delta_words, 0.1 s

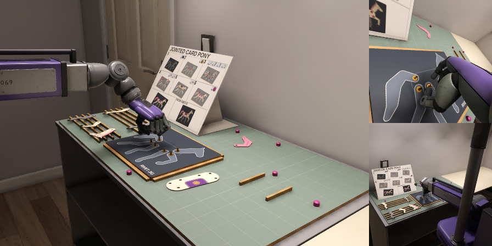R -102 407 1037, 0 100 0, 96 0 -29, 8, tips 18 28 104, 18 68 105, 6 36 86, -9 31 78, -18 32 70. Base. Camera 452, 0 33 94, 100 0 0

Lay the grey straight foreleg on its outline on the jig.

R left 15 up 6 away 61 tipnear 1 cw 11 open 1t500500500i500500500m500501500r500500499l500500500 B500500500
